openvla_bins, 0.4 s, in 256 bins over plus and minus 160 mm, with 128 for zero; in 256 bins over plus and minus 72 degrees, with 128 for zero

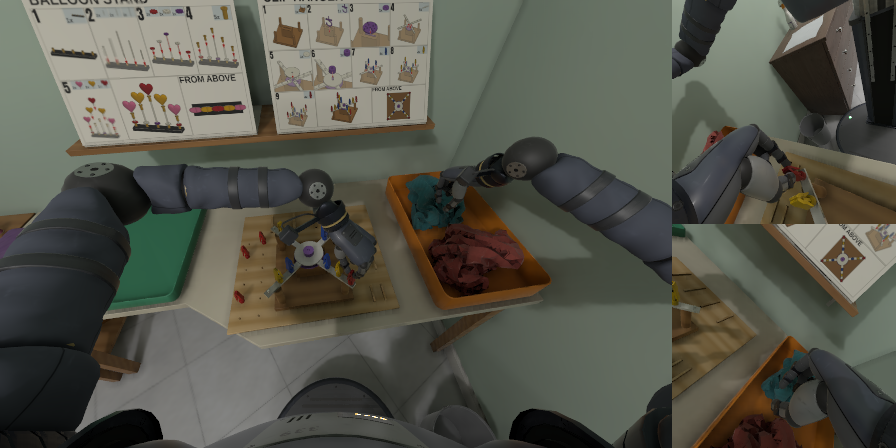R 287 -56 599, 0 66 75, -32 -72 62, 8, tips 15 31 125, 16 63 126, 6 44 74, -10 40 66, -21 39 60. L 39 113 527, 1 66 76, -82 -43 38, 1, tips 15 -35 124, 16 -56 126, 7 -45 63, -10 -43 56, -22 -42 51. Base. Head 0 49. Camera 635, 0 -66 -75

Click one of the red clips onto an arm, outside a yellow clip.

128 128 128 128 128 128 20 128 128 128 128 128 128 128 128 128 128 128 128 128 128 128 128 128 128 128 128 128 19 128 134 129 127 122 129 128 128 128 128 128 128 128 128 128 128 128 128 128 128
